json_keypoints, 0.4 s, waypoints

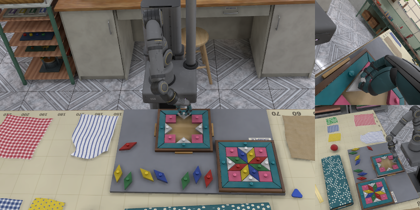R 329 122 56, 0 0 -100, -10 99 0, 8, tips 13 29 104, 20 51 105, 6 49 106. Base. Camera 1477 152 1270, -70 -9 -71, -6 100 -7
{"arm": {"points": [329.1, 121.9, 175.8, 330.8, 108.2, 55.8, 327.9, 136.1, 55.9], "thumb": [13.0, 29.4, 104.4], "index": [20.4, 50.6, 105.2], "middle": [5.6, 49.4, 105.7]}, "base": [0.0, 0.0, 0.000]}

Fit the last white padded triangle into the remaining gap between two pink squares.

{"arm": {"points": [328.1, 121.5, 161.7, 329.6, 111.4, 41.7, 327.5, 131.3, 41.7], "thumb": [13.0, 31.7, 104.7], "index": [20.1, 49.1, 104.7], "middle": [5.5, 47.7, 105.0]}, "base": [0.4, 0.3, 0.000]}
